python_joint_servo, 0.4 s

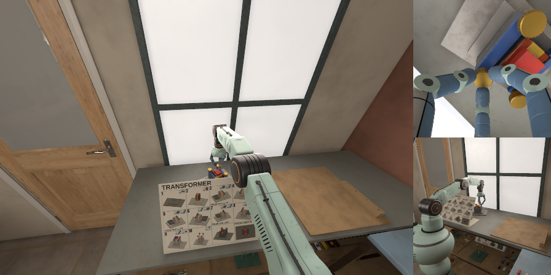R joints -3 65 35 -1 77 -117, 699 38 111, -1 -1 -100, -50 87 0, 19, tips 0 -17 146, 17 8 146, -14 9 146. Torso joints 321. Base. Camera 56 198 734, 84 -11 -53, -13 -99 0
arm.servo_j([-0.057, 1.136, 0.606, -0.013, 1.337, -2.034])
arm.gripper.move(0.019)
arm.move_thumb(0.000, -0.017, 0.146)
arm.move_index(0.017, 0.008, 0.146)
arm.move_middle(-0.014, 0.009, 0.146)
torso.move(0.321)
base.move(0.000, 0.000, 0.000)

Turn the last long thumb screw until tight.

arm.servo_j([-0.056, 1.154, 0.579, -0.011, 1.350, -1.144])
arm.gripper.move(0.004)
arm.move_thumb(0.000, -0.013, 0.145)
arm.move_index(0.008, 0.008, 0.143)
arm.move_middle(-0.010, 0.005, 0.144)
